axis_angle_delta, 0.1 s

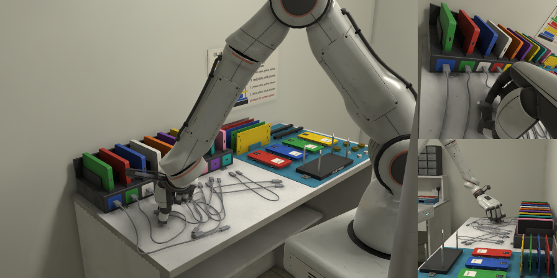R 563 277 4, 22 11 -97, 84 -52 14, 0, tips 24 52 154, 26 80 156, 9 64 89, -15 61 79, -31 59 72. Base. Camera -317 684 572, 79 -51 -34, -55 -84 -2

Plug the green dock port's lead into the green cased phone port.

position: 0.0 -0.1 -0.3; rotation: 0.28 0.27 -0.92 0.1; thumb: 0.1 0.9 -0.4; index: 0.1 -0.8 -0.4; middle: 0.0 -0.1 0.0; ring: 0.0 0.0 0.0; little: 0.1 0.0 0.0
base: 0.0 0.0 0.0
